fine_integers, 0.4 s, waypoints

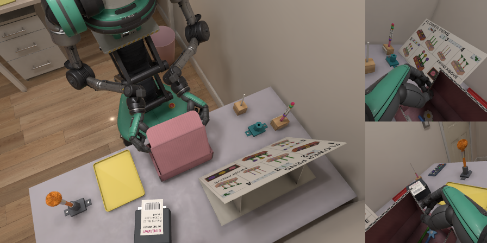R 570 -161 137, 82 29 -50, 34 -94 1, 5, tips 13 38 124, 25 61 127, 7 54 125, -10 43 56, -22 42 51. L 587 21 143, 73 -50 -48, -56 -83 0, 5, tips 19 -40 123, 24 -64 127, 6 -56 125, -10 -43 56, -22 -42 51. Camera 924 -205 950, -42 21 -88, 51 86 -4
56963,-16126,13719,-25487,-4454,-14704,490,1261,3753,12396,2480,6072,12725,665,5414,12485,-995,4262,5561,-2193,4205,5064,58673,2052,14284,23568,-7264,14015,494,1940,-4026,12332,2398,-6409,12699,576,-5632,12473,-1002,-4299,5579,-2196,-4183,5064

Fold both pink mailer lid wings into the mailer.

55496,-16000,10833,-26010,-1629,-16402,0,1192,4853,11992,2150,4490,12183,606,4998,12318,-1013,4215,5611,-2140,4162,5099,57393,2257,11429,22306,-7729,14509,0,1703,-5100,11931,2244,-5008,12314,545,-4924,12151,-1014,-4323,5569,-2125,-4097,5131
